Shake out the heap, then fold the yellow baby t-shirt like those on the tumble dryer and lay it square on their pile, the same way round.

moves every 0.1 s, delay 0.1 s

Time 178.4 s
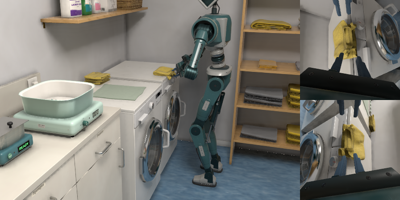C519 R557663939417549472453413488022e641599999 L549665905445548569532588465039e568635792

R497492502493511495500 L500503501502501502500
R496490502492513494500 L500503502503502503505
R496490502491514494500 L500504502504502503500
R497490502491514493500 L500504502504502503505
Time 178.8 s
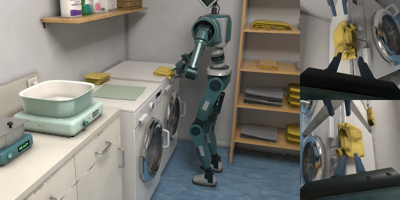C519 R555660940417552481446416505025e639600999 L549666906446544572529590467051e569635791

R497489503491515493500 L500504501503501503500
R497489502491515493503 L500504501503502503504
R496490502491515493500 L500504502504502503500
R496490502491515493504e486503499 L500504502504502503504
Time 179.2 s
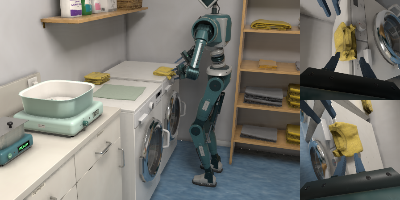C519 R554655941419557490442423525025e637601999 L549667906446539574525592471060e571635790

R493491501491515493500 L501503503503502503500
R491493499491514494500 L501503503502501502504
R489494498491514494500 L501503504502501502500
R489494498492515493503 L501503504502501502504
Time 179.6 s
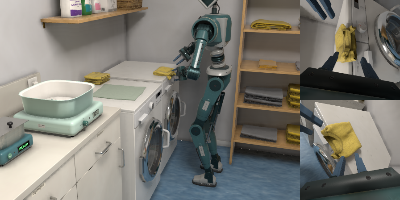C519 R551652941423564498443433548029e631604999 L549669907446533577521594474068e572635791

R488494497492515493500 L500503504502501502500
R489494497491515493500 L500502504502501502504
R489494498491515493500 L500503504502502502500
R489493498491515493504 L500503504503502502504
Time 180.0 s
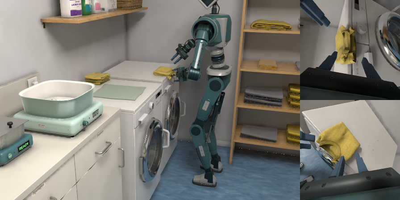C519 R546649940430572505450446567032e621608999 L549670909446529579518596477076e574636792

R488493497492514494500 L500503504503501502500
R489493497491515494500 L501503504502501502504
R489494497491515493500 L501503504502501502500
R489494497491515493504 L501502504502501502500
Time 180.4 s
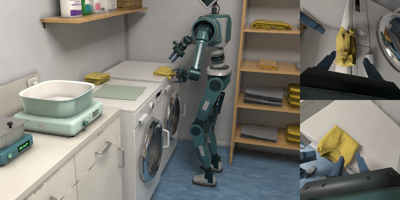C519 R541646939439579509461460583036e612612999 L549671911447525581514597480084e575637793

R485497496491515494500 L499502505502501501500
R482500495492514494503 L498501506502501501503
R481501494492514493500e477504485 L498501507
R481500494491515493500 L498501507501501501500
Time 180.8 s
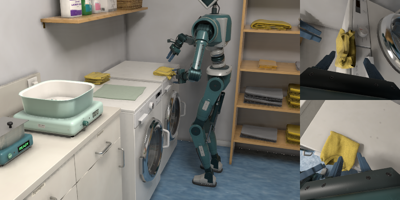C519 R535645937449586510478475594043e604615993 L549672913448521583512598483087e575638795

R481500494491515494500 L498501508
R481501494491515494504 L498501508501501501504
R481501494491515493500 L498501507
R482501495491514494500 L498501506501500501500
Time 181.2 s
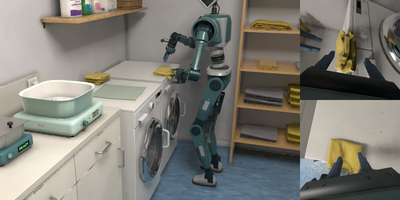C519 R528645935460591509497489599047e595616986 L548673916448519583511598484091e574639798

R485500495493512495500 L498500506501500501500
R489500497495509496500 L499500505
R494500498
R498500499499501500500
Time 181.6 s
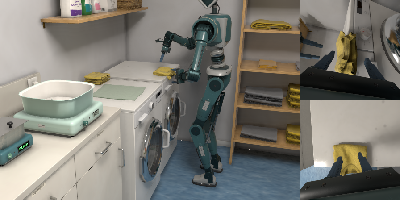C519 R521645933469595505514500599047e589617980 L548673918448518584509598485091e574640800

R500500500
hold
hold
hold
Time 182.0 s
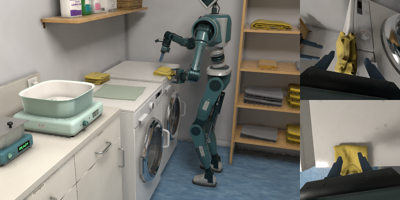C519 R521645933469595504515500599047e589617980 L548673918448518584510598485091e574640800

R499504500500501500505
R497509500500502500511
R496514500500503500500
R495517501500504500506
R495519501500505500500
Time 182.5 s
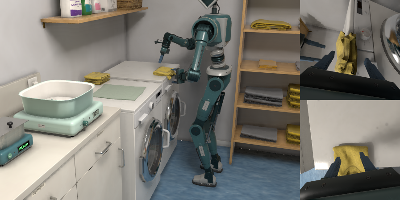C519 R520648933469595505517500598058e590618979 L548673918448518584510598485091e574640800

R495519501500505500507
R495519500500505500500
R494518501500505500503
R495515501500504500500
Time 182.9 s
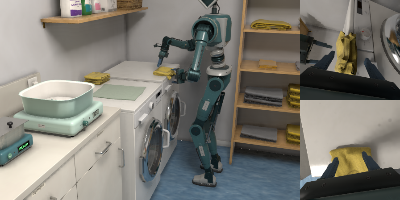C519 R518656933470595507524500597071e590621977 L548673918448518584510598485091e574640800

R497511500500503500500
R499506500
hold
hold
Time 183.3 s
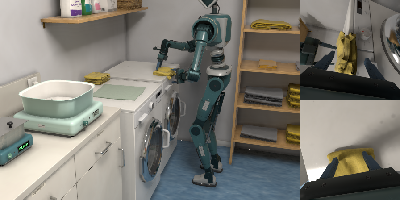C519 R516661933471595509529500596074e590623975 L548673918448518584510598485091e574640800

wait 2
R500501500
R500503500
R500505500
R499505500
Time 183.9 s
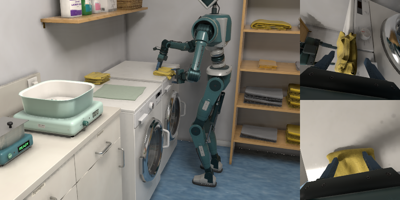C519 R516662933471595509529500596074e591623975 L548673918448518584510598485091e574640800

R499505500
R500506500
R500507500
R500506500
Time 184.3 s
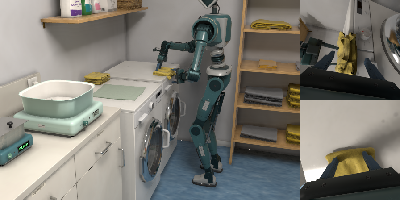C519 R516664934471595509529500596074e591623975 L548673918448518584510598485091e574640800

R500506500
R500506500
R500506501
R499506500e500499502
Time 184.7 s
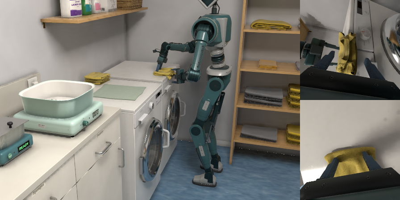C519 R516667934471595509529500596074e592624974 L548673918448518584510598485091e574640800

R499506500
R499505501
R500506501
R500506500
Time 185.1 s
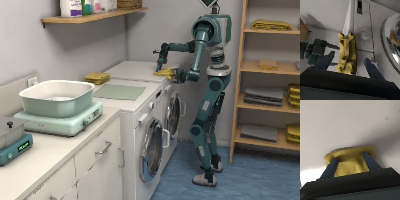C519 R516669934470595509529500596074e592624975 L548673918448518584510598485091e574640800

R500500500
R500500500500500500500
R500501501
hold
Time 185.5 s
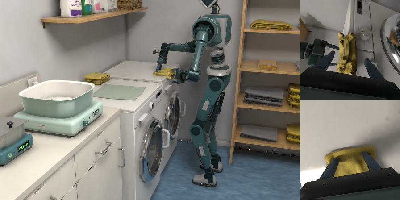C519 R516669934470595509529500596074e592624975 L548673918448518584510598485091e574640800

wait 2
L499500501
L497500507
L494501514
L491500520
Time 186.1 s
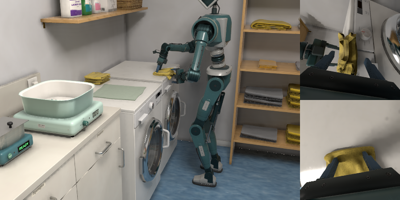C519 R516669934470595509529500596074e592624975 L547673920448518584510598485091e574641801

L490500522
L491499520
L492497516500500500491
L495496509
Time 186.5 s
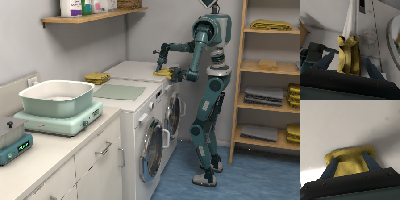C519 R516669934470595509529500596074e592624975 L543672929448518584509598485090e573643808

L499494503500500500486
L500491500
L501490497501500501485
L502492495
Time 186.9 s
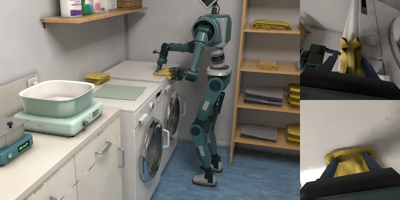C519 R516669934470595509529500596074e592624975 L543670930449518584510598485067e572643810

L504493495501500501484
L503494497
L501494499
hold
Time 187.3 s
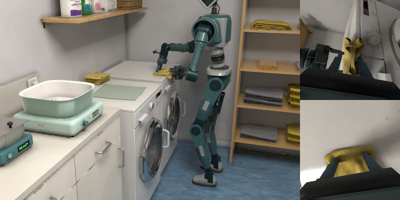C519 R516669934470595509529500596074e592624975 L544667928448517584509599486046e572643807

hold
hold
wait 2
L497498502499500499489
L495497504499501499478
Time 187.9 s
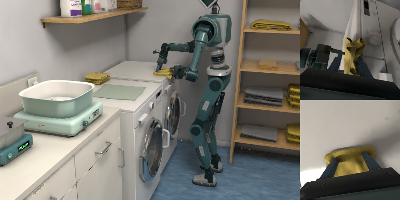C519 R516669934470595509529500596074e592624975 L544667928448517584509599486046e572643807

L494497506
L495500506500500500467
L496502505
L496501505501500501468
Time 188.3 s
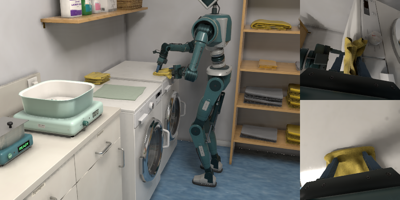C519 R516669934470595509529500596074e592624975 L543667929449519584510598484034e570642808

L496502504
L496500503501500501479
hold
hold
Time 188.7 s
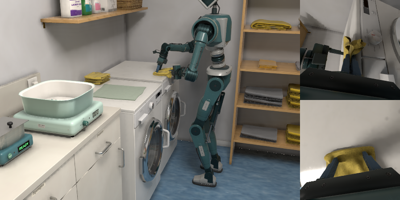C519 R516669934470595509529500596074e592624975 L542667930449519584510598484004e571643809

hold
L500501500
hold
hold
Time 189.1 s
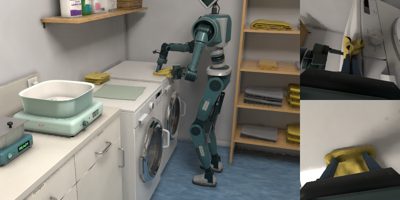C519 R516669934470595509529500596074e592624975 L542668930449518584510598485004e571643809

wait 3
R501494500
R503487500500499500500
R505479503500496502500
R507475506500493504500
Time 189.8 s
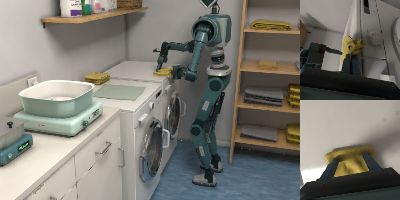C519 R517664934469595508526500596074e592623977 L542668930449518584510598485004e571643809

R509473510500489506500
R511475513500486506496
R513480518500486506500
R515486522499487507495
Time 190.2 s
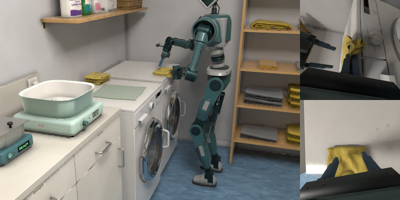C519 R520655938461592503511501599070e597620984 L542668930449518584510598485004e571643809

R517490525499486507500
R517491525500486506496
R517491525500487506500
R517491525500487506496 L500500500
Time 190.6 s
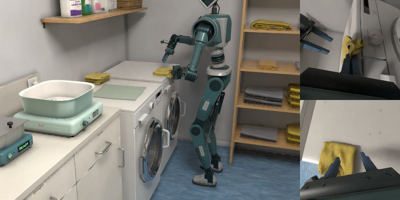C519 R527650949452588494492502600062e611615996 L542668930449518584510598485004e571643809

R517491525500487506500
R516490525499487506497
R513492520499489505500
R510495515500492503500
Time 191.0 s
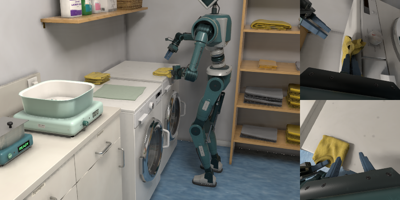C519 R534646959447583485473501596055e627606999 L542668930449518584510598485004e571643809

R505498507500496502500 L500500500
hold
R500500500
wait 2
L499497500500500497500
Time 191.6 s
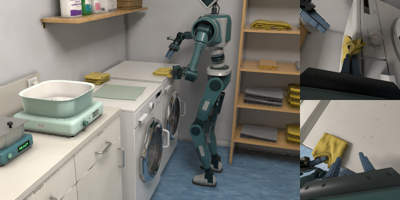C519 R536645962445582482468500595055e633602999 L542668930449518584510598485004e571643809

L498495500500500494500
L496491501499500490500
L496489502498500487500
L495487502498500485500
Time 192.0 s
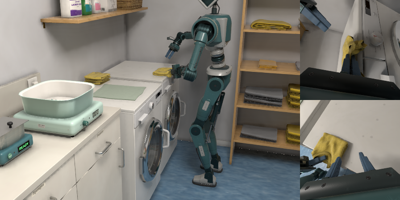C519 R536645962445582482469500595055e633602999 L541666930450522584517597484004e568642809

L494487502498499485500
L493487502497499485500
L492487502497499485500
L492486502497499485500
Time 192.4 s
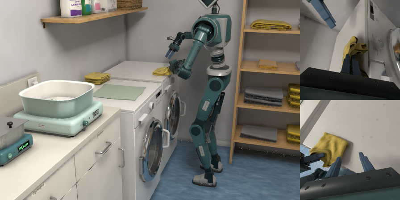C519 R536645962445582482469500595055e633602999 L539660931456535583537591482004e558638810

L492486502497499485500
L491485503497500485500
L490485503497499485500
L489485503497499485500e474481508
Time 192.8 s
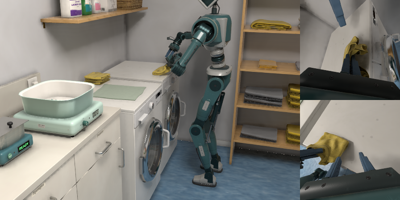C519 R536645962445582482469500595055e633602999 L535654932464547580556580478004e548632812

L489485504497499485500
L489484504497499485500
L489484503497499485500
L488483503497498486500
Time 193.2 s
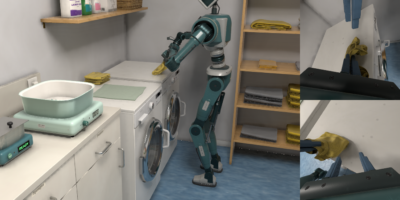C519 R536645962445582482469500595055e633602999 L530648933474557578572566476004e538624816

L487483503497498486500
L486482503497497486500
L486482502497497487500
L486481501497497488500
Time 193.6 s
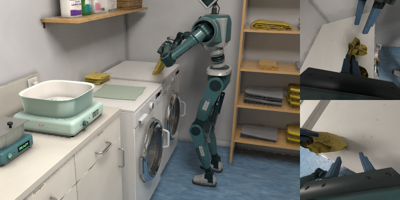C519 R536645962445582482469500595055e633602999 L525641935484565574584549476004e531617819

L487480500497497488500
L488479499498496489500
L489480498498495491500
L491483498499496494500
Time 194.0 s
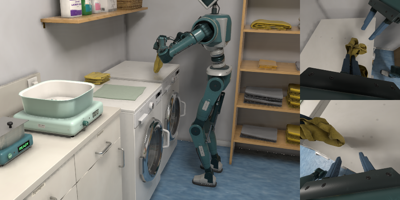C519 R536645962445582482469500595055e633602999 L519631935492570571593532479004e526610823

L494487498499497495500
L497493499
hold
hold
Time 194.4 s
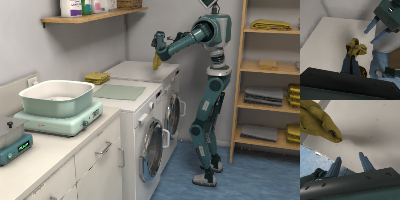C519 R536645962445582482469500595055e633602999 L517627934494572569595526482004e525609823

hold
hold
hold
hold
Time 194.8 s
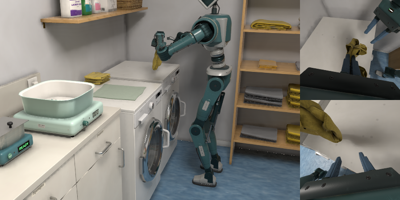C519 R536645962445582482469500595055e633602999 L517627934494572569595526482004e525609823

hold
hold
hold
hold
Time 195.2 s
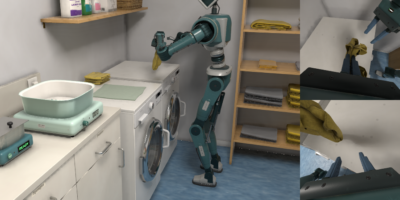C519 R536645962445582482469500595055e633602999 L517627934494572569595526482004e525609823

hold
hold
hold
hold
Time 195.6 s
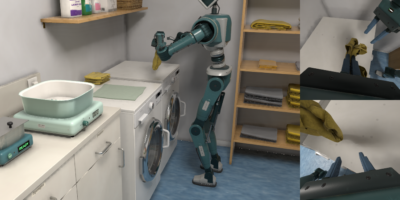C519 R536645962445582482469500595055e633602999 L517627934494572569595526482004e525609823

hold
hold
hold
hold
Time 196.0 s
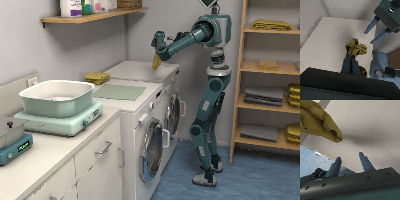C519 R536645962445582482469500595055e633602999 L517627934493572569595526482004e525609823

hold
L494498495500497500500
L488495490500493500500
L481492484500490500500
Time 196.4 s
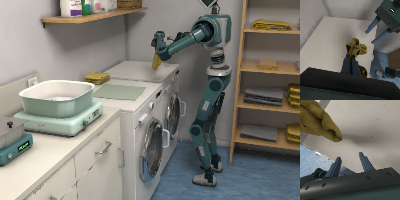C519 R536645962445582482469500595055e633602999 L515626933492572569595526484004e525609823

L477491480500488500500
L474490477500486500500
L474490477500485500500
L474492479500486500500
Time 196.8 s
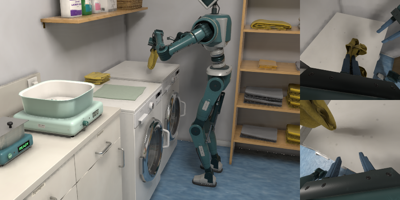C519 R536645962445582482469500595055e633602999 L505623924479572567596526502004e525607817

L474494480500486500500
L473496480500486500500
L474496481500486500500
L474496481500485500500
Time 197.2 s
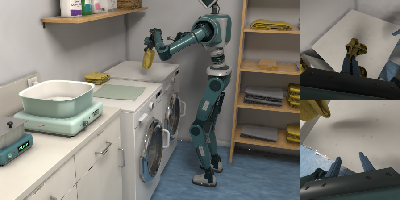C519 R536645962445582482469500595055e633602999 L493620915465572560594526523004e525605811

L474495481500485500500
L474496480500486500500
L474496480500486500500
L474496480500486500500
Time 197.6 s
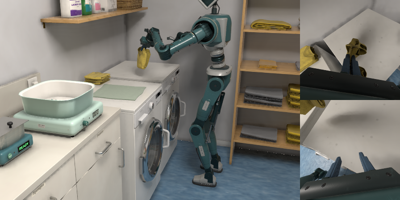C519 R536645962445582482469500595055e633602999 L483619908455572553588526540004e525604810

L474495480500486501500
L474496480500486501500
L473497479500486500500
L472497479500487500500
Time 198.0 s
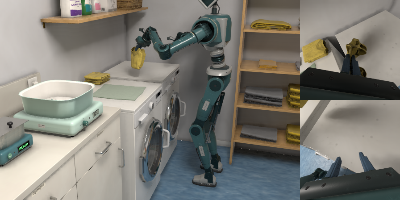C519 R536645962445582482469500595055e633602999 L473617900445572543579526556004e525603808

L470497478500487500500e498493498
L471497478500487500500e497492499
L470497478500487501500
L471498478500487501500
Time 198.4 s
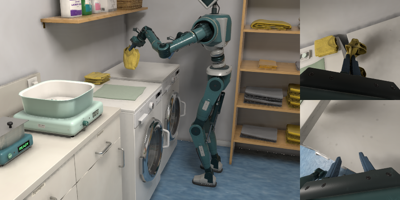C519 R536645962445582482469500595055e633601999 L460616891439572532567526570004e524600808

L471498479500487500500
L471497478500486500500
L471497478500487500500
L471498478500488500500
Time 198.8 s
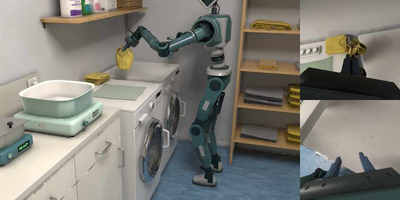C519 R536645962445582482469500595055e633602999 L446615881433572519551526582004e523598810

L471499479500489501500
L471499478500489501500
L473500479500489500500
L478499483501491500500
